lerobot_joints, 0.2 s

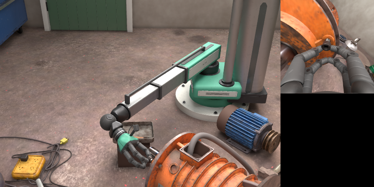R joints -55 213 213 71 -81 -28, 396 906 264, -69 66 -32, 48 73 49, 13, tips 18 -17 146, 18 13 145, -18 6 144, -18 -4 143. Torso joints 13. Camera 349 1907 1184, 6 -86 -51, -100 -6 -1
{"j1.pos": -55.3, "j2.pos": 212.7, "j3.pos": 212.7, "j4.pos": 71.4, "j5.pos": -81.4, "j6.pos": -28.0, "grip.pos": 11, "thumb_x.pos": 18.2, "thumb_y.pos": -16.7, "thumb_z.pos": 145.9, "index_x.pos": 18.4, "index_y.pos": 12.7, "index_z.pos": 144.9, "middle_x.pos": -18.4, "middle_y.pos": 5.9, "middle_z.pos": 143.6, "ring_x.pos": -18.4, "ring_y.pos": -4.0, "ring_z.pos": 143.0, "t1.pos": 13.1}

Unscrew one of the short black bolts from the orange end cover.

{"j1.pos": -55.2, "j2.pos": 215.0, "j3.pos": 215.0, "j4.pos": 73.4, "j5.pos": -82.0, "j6.pos": -55.0, "grip.pos": 0, "thumb_x.pos": 18.4, "thumb_y.pos": 5.5, "thumb_z.pos": 135.1, "index_x.pos": 18.4, "index_y.pos": -19.7, "index_z.pos": 126.1, "middle_x.pos": -18.4, "middle_y.pos": -19.6, "middle_z.pos": 127.6, "ring_x.pos": -18.4, "ring_y.pos": 20.7, "ring_z.pos": 127.1, "t1.pos": 13.5}
